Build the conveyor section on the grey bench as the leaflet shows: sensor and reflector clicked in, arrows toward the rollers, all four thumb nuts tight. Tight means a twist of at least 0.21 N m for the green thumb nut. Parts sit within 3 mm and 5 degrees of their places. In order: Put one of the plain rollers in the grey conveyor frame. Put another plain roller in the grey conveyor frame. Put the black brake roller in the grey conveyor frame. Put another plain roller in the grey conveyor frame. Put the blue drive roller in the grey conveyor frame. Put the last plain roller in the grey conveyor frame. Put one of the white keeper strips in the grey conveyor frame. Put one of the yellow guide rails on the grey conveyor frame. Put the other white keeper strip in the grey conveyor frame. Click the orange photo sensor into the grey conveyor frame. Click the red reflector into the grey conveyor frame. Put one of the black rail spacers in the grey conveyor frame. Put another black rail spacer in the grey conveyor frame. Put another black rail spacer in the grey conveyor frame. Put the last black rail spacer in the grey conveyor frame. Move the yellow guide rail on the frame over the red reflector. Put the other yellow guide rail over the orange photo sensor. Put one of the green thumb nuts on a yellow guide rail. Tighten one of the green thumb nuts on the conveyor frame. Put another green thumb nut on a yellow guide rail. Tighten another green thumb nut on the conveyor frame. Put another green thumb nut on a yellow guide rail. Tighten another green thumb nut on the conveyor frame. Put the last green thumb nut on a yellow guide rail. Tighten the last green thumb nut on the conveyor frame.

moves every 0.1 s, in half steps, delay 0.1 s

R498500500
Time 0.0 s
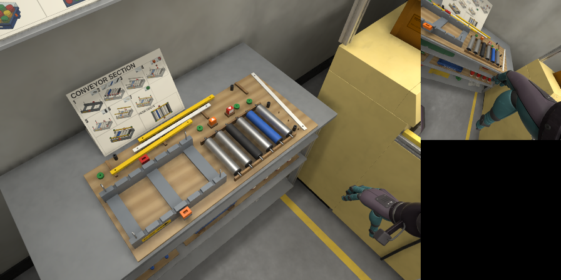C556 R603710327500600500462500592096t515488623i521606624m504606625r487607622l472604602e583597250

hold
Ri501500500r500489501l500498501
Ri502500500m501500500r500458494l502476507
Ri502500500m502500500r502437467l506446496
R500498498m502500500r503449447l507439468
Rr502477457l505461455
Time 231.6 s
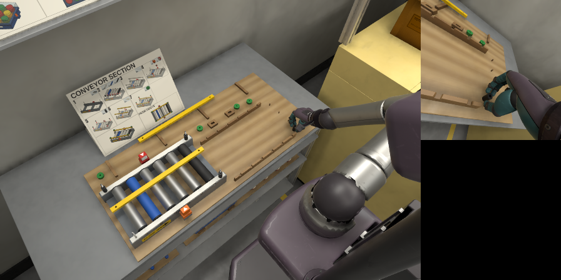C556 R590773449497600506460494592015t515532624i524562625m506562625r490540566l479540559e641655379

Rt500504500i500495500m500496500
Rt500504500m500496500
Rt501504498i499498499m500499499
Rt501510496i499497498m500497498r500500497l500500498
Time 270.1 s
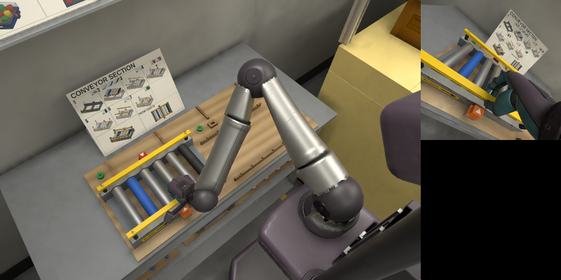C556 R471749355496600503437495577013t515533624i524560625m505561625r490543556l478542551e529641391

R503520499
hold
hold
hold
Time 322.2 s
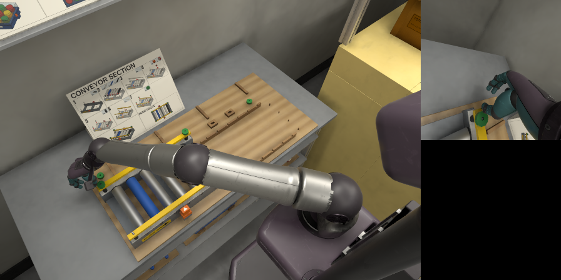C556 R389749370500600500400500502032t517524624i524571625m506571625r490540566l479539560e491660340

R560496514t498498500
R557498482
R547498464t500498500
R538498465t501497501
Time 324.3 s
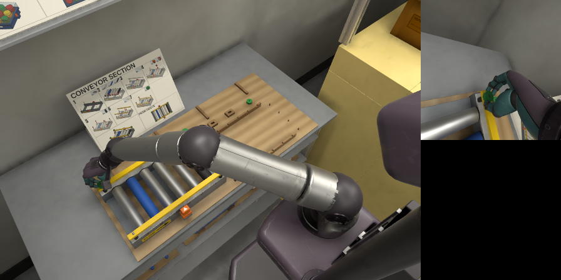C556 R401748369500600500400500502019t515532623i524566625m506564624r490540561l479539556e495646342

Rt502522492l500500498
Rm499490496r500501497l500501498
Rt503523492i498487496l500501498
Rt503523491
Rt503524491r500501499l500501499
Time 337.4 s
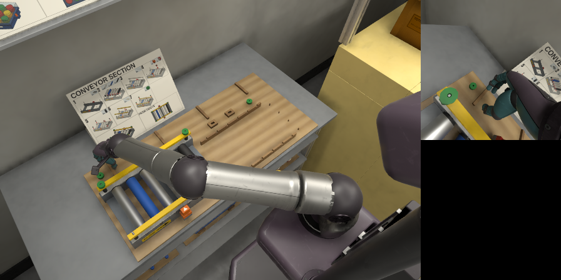C556 R402755394499600501415499553035t515522624i524572625m506572625r490540566l479539560e490661334

R506574540500484504500
R504552520500490504500
R503534508501494503500
R504516502
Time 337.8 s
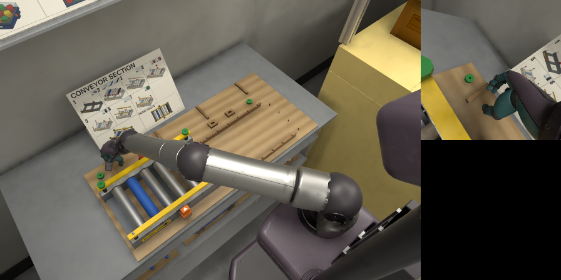C556 R403768403497600501410497544035t515522624i524572625m506572625r490540566l479539560e491671347

hold
hold
hold
hold
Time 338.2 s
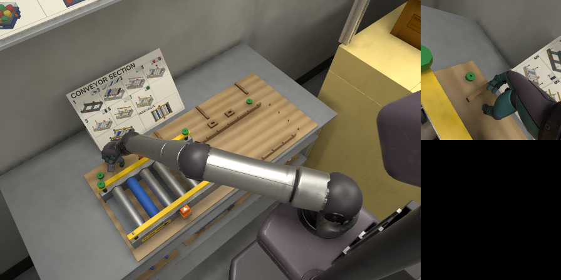C556 R403770403497600501410497542035t515522624i524572625m506572625r490540566l479539560e492672349

hold
R504498500
R504500500
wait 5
B500504500
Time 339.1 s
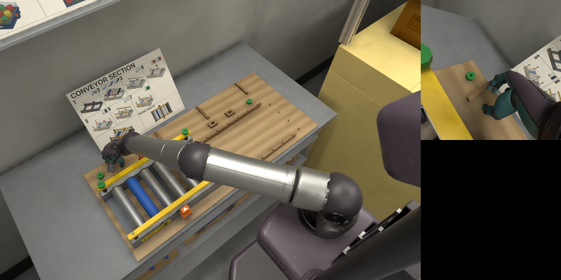C556 R403770403497600501410497542035t515522624i524572625m506572625r490540566l479539560e492673349

B500516500
B500530500
B499539500
B499540500
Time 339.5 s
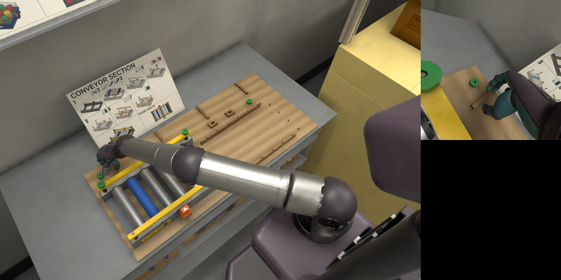C556 R396770398497600501410497542035t515522624i524572625m506572625r490540566l479539560e487673345

B499532500
B500517500
hold
hold
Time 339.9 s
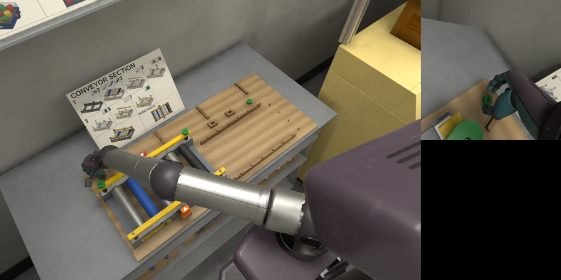C556 R387771390497600501409497542035t515522624i524572625m506572625r490540566l479539560e476673336

hold
hold
hold
hold
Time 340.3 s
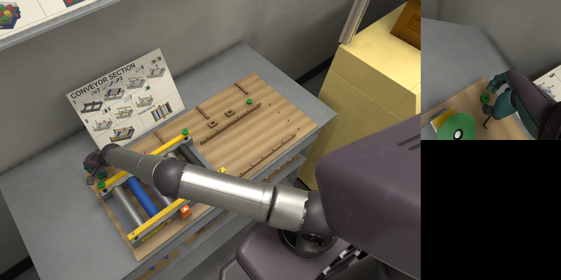C556 R388770391497600501410497542035t515522624i524572625m506572625r490540566l479539560e476673337

hold
hold
hold
hold
R504506502
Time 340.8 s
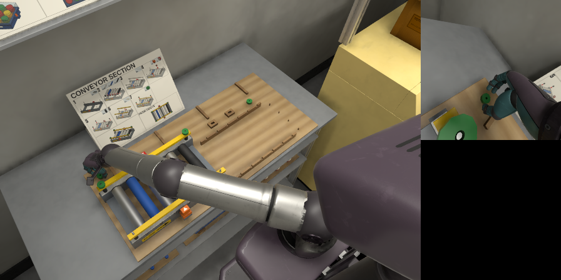C556 R388770391497600501410497542035t515522624i524572625m506572625r490540566l479539560e476673337

R506516505
R508524506
R507526503
R504518502
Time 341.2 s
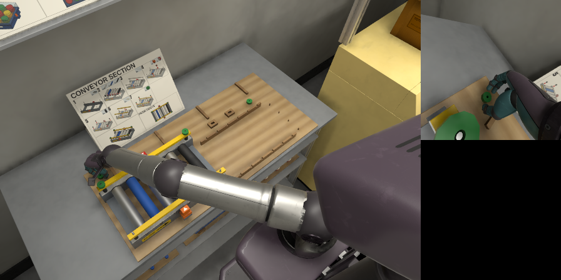C556 R388773391497600501409497542035t515522624i524572625m506572625r490540566l479539560e477675338

hold
hold
Rt500505500i500496500m501495500
hold
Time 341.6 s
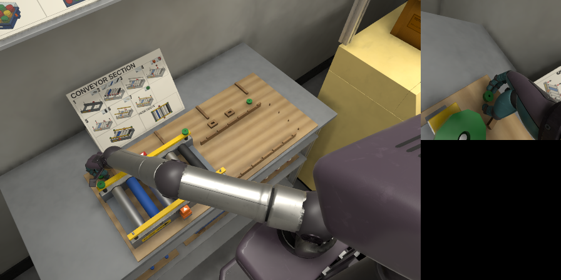C556 R388775392497600501409497542034t515522624i524572625m506572625r490540566l479539560e477677338

Ri500495500m500495500
Rt500504500i500495500m500495500
Rt500504500i500495500m500495500
Rt500502500i500498500m500499500
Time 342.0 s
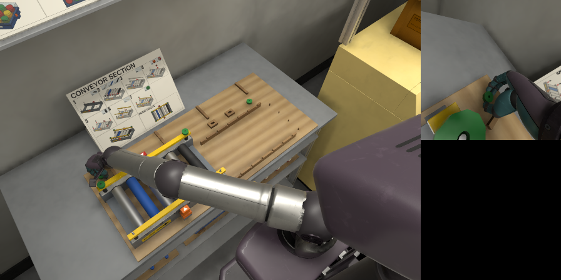C556 R388775392497600501410497542023t515528624i524566625m506565625r490540566l479539560e477677338

Rt500504499i499498499m500499499r500500499l500500499
Rt501510497i499496498m500497498r500500497l500500497
Rt501514496i499494498m500495498
Rt501512496r500500497l501500497
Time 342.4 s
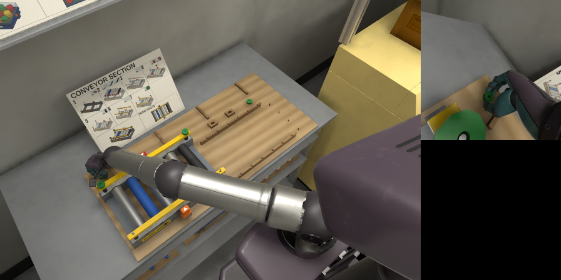C556 R388775392497600501410497542020t515530624i524566625m507564625r490540564l479539558e477677338

Rt501508498i499494499r500500497l501501497
hold
Rr500500497l500500498
Rr500500497l500500498
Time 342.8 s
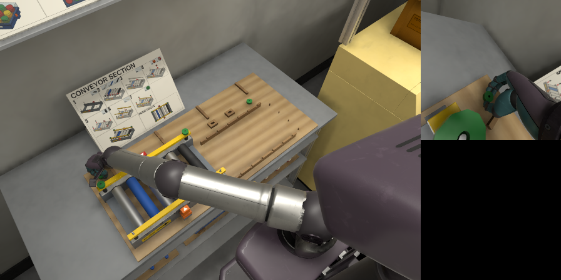C556 R388775392497600501410497542020t515530624i524565625m507563625r490540561l479540555e477677338

hold
R504494500m499497499r500501497l500501498
R504484500
R504472500
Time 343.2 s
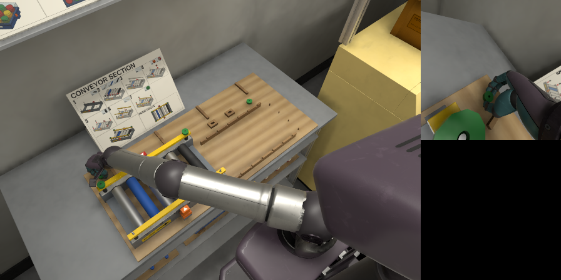C556 R388775392497600501409497542020t515530624i524565625m506563625r490541558l479540552e477677338

R503464499m500497499r499501499l500501499
R503464499
R503472499
Rr500502499
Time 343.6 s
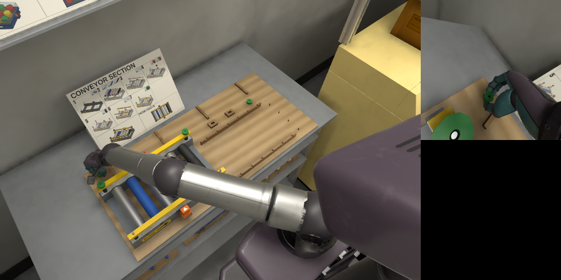C556 R388770392497600501410497542020t515530624i524565625m506563625r490542556l478541551e477673338

hold
hold
hold
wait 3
B500495500
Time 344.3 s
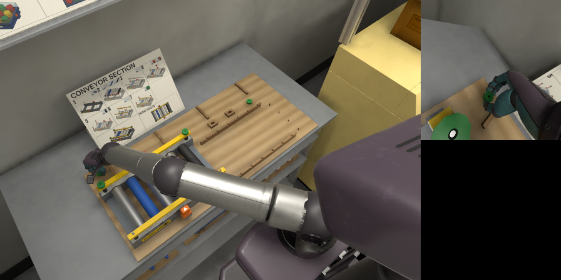C556 R388769392497600501410497542020t515530624i524565625m506563625r490543556l478541551e477671337

B500483500
B501468500
B501459500
B500460500
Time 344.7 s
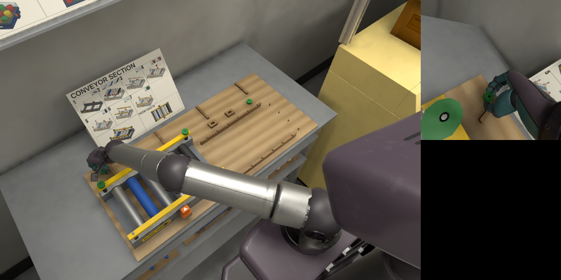C556 R393769395497600501409497542020t515530624i524565625m506563625r490543556l478541551e482671342

R503498497 B500471500
hold
hold
hold
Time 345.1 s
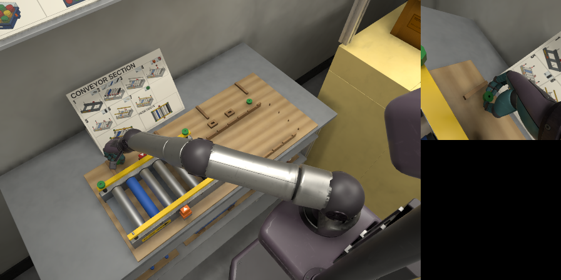C556 R404769405496600501410496542020t515530624i524565625m506563625r490543556l478541551e492671350

hold
hold
hold
hold
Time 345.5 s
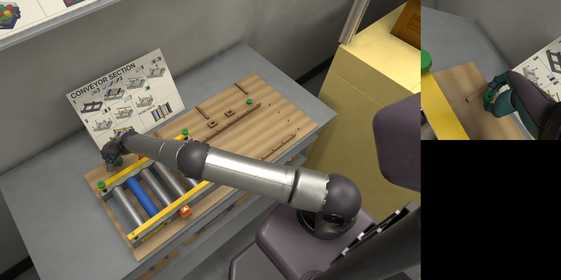C556 R402769403497600501409497542020t515530624i524565625m506563625r490543556l478541551e491671349

hold
hold
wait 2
R505476498500490500500
R505454494500480500500
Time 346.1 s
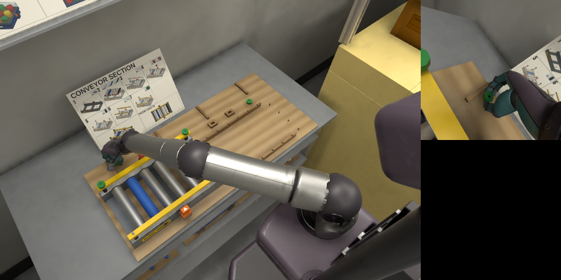C556 R403769403497600501409497542020t515530624i524565625m506563625r490543556l478541551e491671349

R508432486500468500500
R513422475500460500500
R519420463500456500500
R523424454499454502500t501510497i499493498
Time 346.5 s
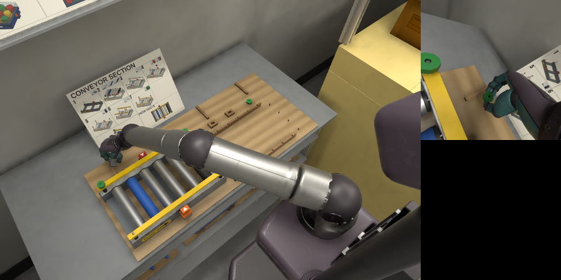C556 R403761402497600501404497529020t515530624i524565625m506563625r490543556l478541551e493662353

R526432444499454502500t501511497i499492498m500496499
R527440440500454500500t502513497
R531446433500452500500e524440509
R534452425498452499500
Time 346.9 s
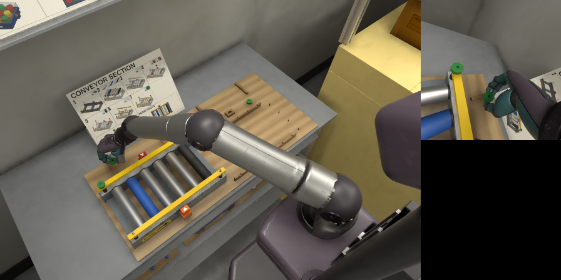C556 R407750394496600500400496505019t515530624i524565625m506563625r490543556l478541551e498649357

R537456418498452499500i499491497
R541460411498452499500
R544462404500452500500
R547466396500452500500
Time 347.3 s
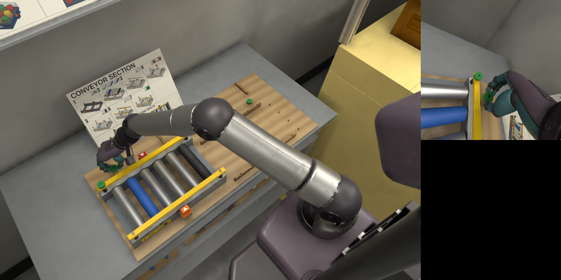C556 R412743381497600499402497478019t515530624i524565625m506563625r490543556l478541551e503639358

R550468391500454500500e521450483
R552470385498454499500e519452478
R552474381498454499500e516456474
R553476379498454499500e516460474
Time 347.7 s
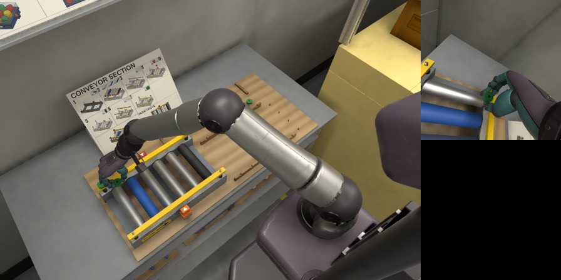C556 R419738365497600499411497454019t515530624i524565625m506563625r490543556l478541551e507630356

R552480385498454499500e513468475
R549484393500452500500e508476477
R545488402500452500500e503486479
R540494413500452500500e498494481
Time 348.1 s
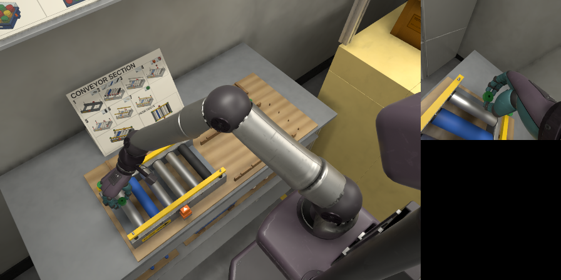C556 R427735346497600498426496433019t515530624i524565625m506563625r490543556l478541551e509624352

R535498424498454499500
R530504435498454499500
R526514444498456499500
R523524454500460500500
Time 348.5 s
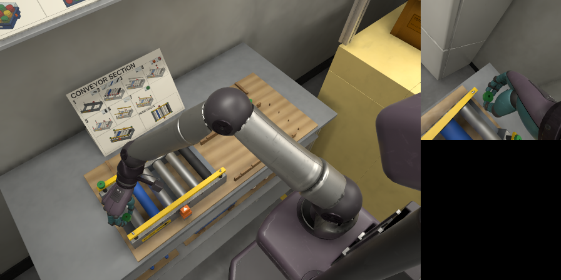C556 R432734333498600497446496416019t515530624i524565625m506563625r490543556l478541551e509623349

R517524468500470500500
R511520481500482500500
R506514492500490500500
R506512496
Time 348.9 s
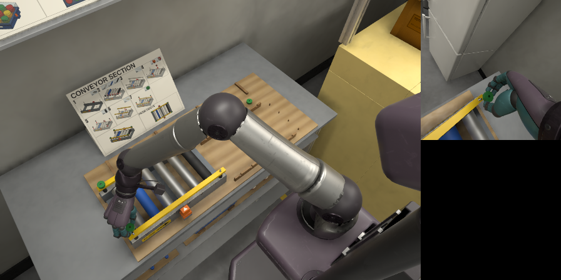C556 R435738327499600497462497408019t515530624i524565625m506563625r490543556l478541551e506626349

R505510498
hold
hold
hold
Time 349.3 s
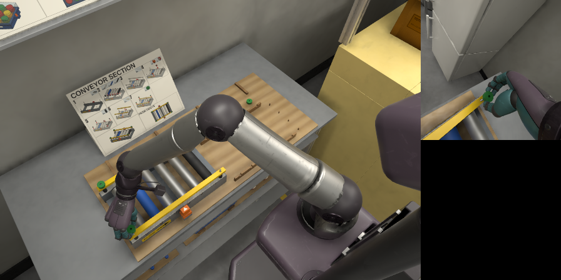C556 R435740327499600497464497407019t515530624i524565625m506563625r490543556l478541551e505628349

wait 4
R500510500
R496520498502500501500
R496526498
R499524497
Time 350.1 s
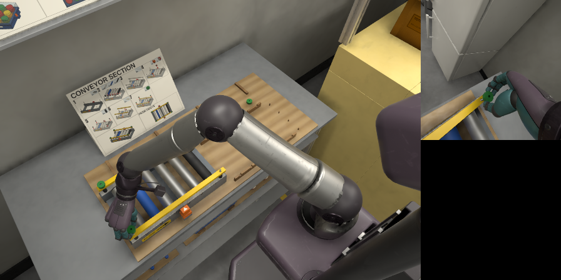C556 R435742327499600497464497407019t515530624i524565625m506563625r490543556l478541551e505629349

R501520498
R503516499
hold
hold
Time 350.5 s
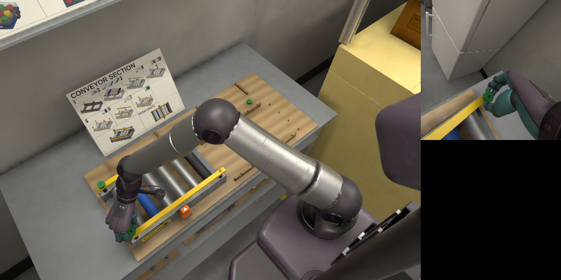C556 R434745326499600497464497407019t515530624i524565625m506563625r490543556l478541551e503631350

hold
hold
R502504501t503515495i498490497m500495498
R502508501t504519493i498488496m500493497
R502508501t504520493
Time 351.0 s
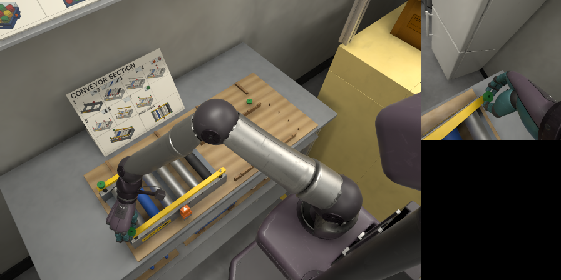C556 R434746326499600497464497407019t515530624i524565625m506563625r490543556l478541551e503632350

R504506500t502513497i498492498m500496499
Rt500504499i499497499m500499500
Rt499499500i500501500m500502500
R503500499t500497500i500503500m500504500
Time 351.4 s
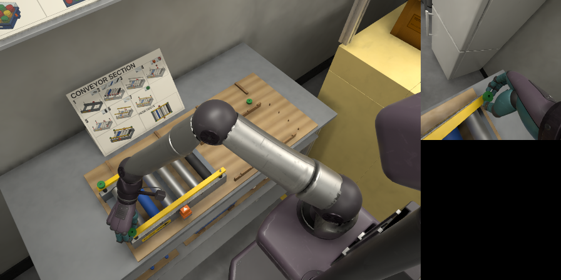C556 R434748327499600497464497407019t516530624i524565625m506563625r490543556l478541551e503633350

Rt500495500i500505500m500505500
Rt500494500i500506500m500507500r500498504l500499502
Ri500502500m500505500r500499503l501498505
Rt500498500r500498507l500499504
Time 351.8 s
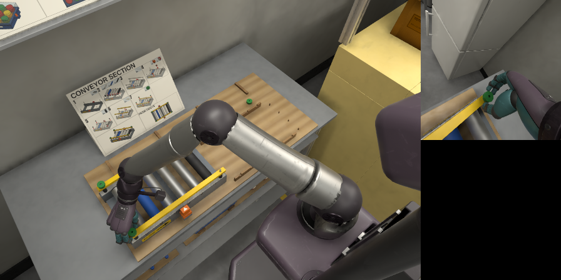C556 R434748326499600497464497407030t515525624i524570625m506568625r490543557l478541552e503633350

R506498496i500499500r500500504
R514496478503500499500r500500504l500500502e499488478
R523496455505500498500r500500502
R516496441r500500502
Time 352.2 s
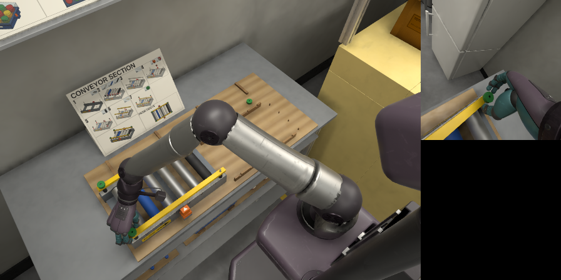C556 R435748326499600498464497407033t515523624i524570625m506571625r490541563l478540556e503633350

R499496440l500500502
R477496454r500500502
R459498470t498507499r500499501
R452498500t496508499r500499501l501500501
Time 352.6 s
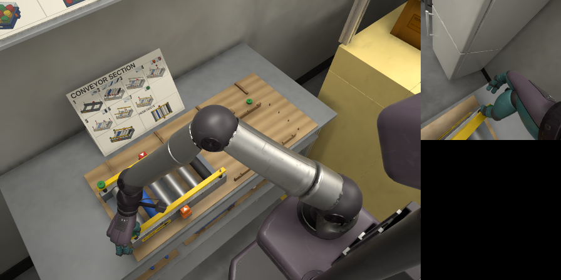C556 R436748317500600500464500407038t518518625i524570625m506571625r490541565l478540558e502631344

R455498526t493506499
R477500546t493501500
R501500555t495497500
R528500544t498495501
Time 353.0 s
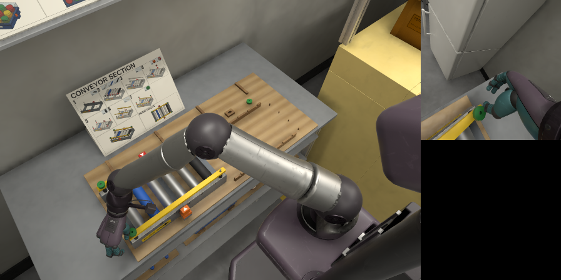C556 R429748318500600500464500407027t514529623i524570625m506571625r490540566l479540559e499635343

R547500528t500492501
R552500502t502491502
R548500476t505493502e512476492
R530498454t508497501
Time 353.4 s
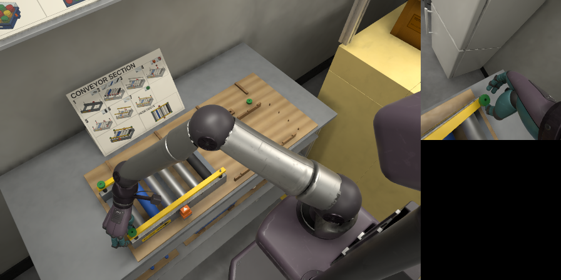C556 R433748324499600500464500407033t507522624i524570625m506571625r490540566l479540559e502633347

R507498446t509502500
R480498453t507506500
R461498471t504510499
R453498498t500511499
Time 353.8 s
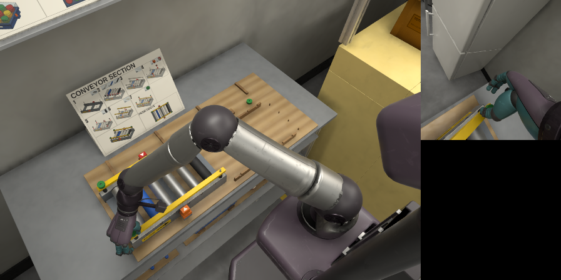C556 R436748318500600500464500407042t518514625i524570625m506571625r490540566l479540559e502631344

R456498524t495509499
R475500546t493504499l500499500
R499500555t491499500
R527500547t492494501
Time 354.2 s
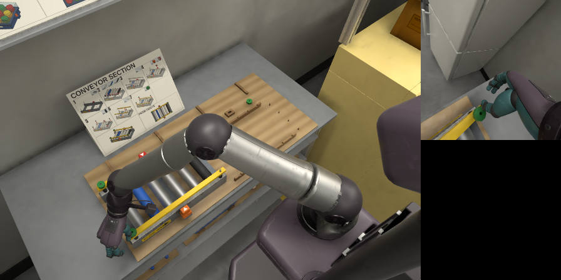C556 R429748318500600500464500407025t520531623i524570625m506571625r490540566l479539559e499635343

R548500531t495489502
R554502503t500487503
R552502478t505488502
R532500455t508494501
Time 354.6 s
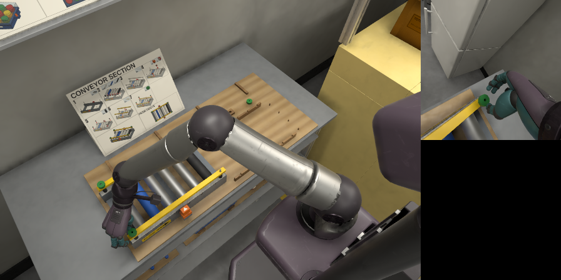C556 R433748324499600500464500407032t506524623i524570625m506571625r490540566l479539559e502633347

R507498446t509500501e492496470
R480498453t507504500e483512466
R461500469t504509500
R453500496t500512499
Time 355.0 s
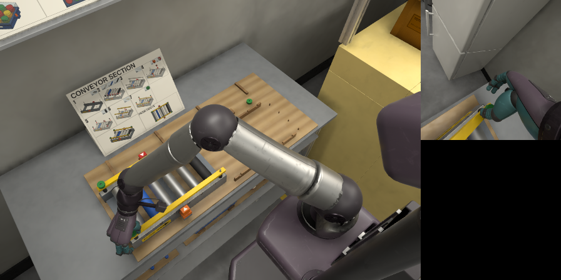C556 R436748318500600500464500407044t518512625i524570625m506571625r490540566l479539559e502631344

R454498523t495512499
R472498547t493507499
R498500556t491500500
R527500547t492495501
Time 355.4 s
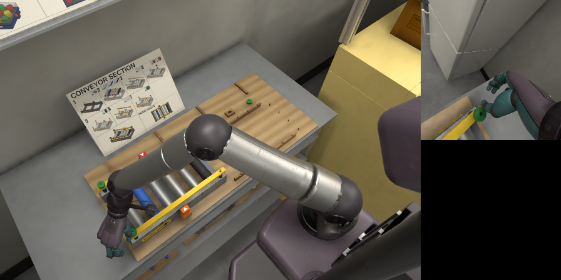C556 R429748318500600500464500407026t521530623i524570625m506571625r490540566l479539559e499635343

R546500534t494490502
R543500517t499487502
Rt504487502
R518500499t507492501
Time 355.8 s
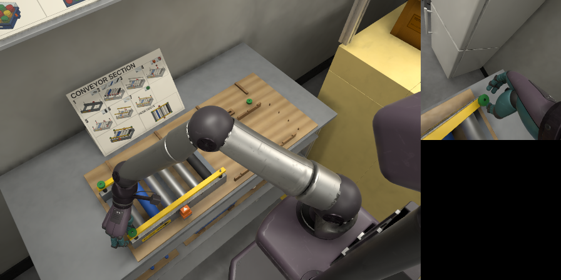C556 R432748325499600500464500407030t507526623i524570625m506571625r490540566l479539559e501633347

Rt507496501
Rt503501500
Rt501504500
hold
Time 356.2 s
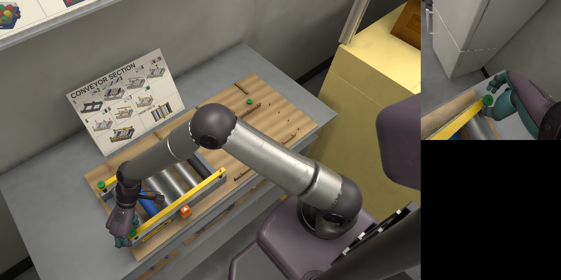C556 R434748324500600500464500407036t515520624i524570625m506571625r490540566l479539559e502633347

hold
hold
Rt500503500
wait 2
R514498484
R523496469t500503499
R517496453t501504499
R503496446
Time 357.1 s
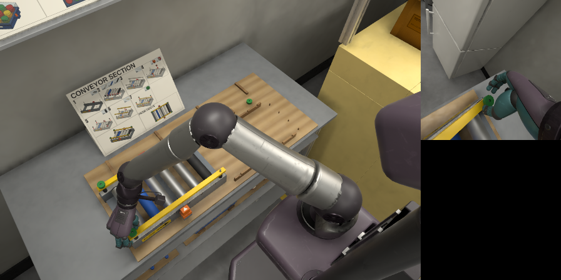C556 R435748323500600500464500407036t513520625i524570625m506571625r490540566l479539559e502632347

R478498452t502508499
R459498470t499510498e477524468
R453500498t497509498
R458498525t495504499
